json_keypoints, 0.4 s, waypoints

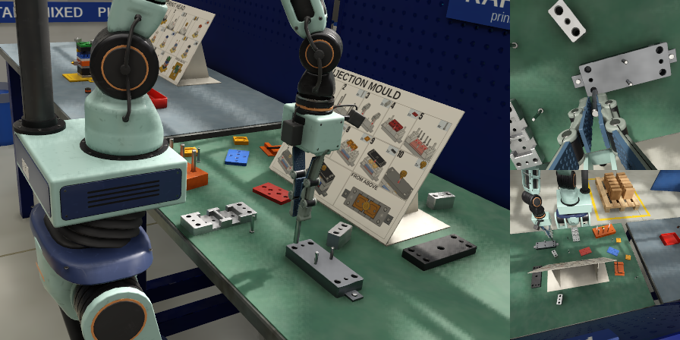R 291 -179 106, -1 0 -100, 1 -100 0, 9. Base. Camera -287 -876 548, 52 76 -39, 84 -53 8
{"arm": {"points": [291.5, -179.4, 226.0, 290.6, -164.8, 106.0, 290.8, -193.6, 106.0]}, "base": [0.0, 0.0, 0.000]}

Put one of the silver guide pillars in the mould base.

{"arm": {"points": [289.7, -178.5, 219.5, 289.8, -168.4, 99.5, 289.8, -188.5, 99.5]}, "base": [-0.3, 0.3, 0.000]}
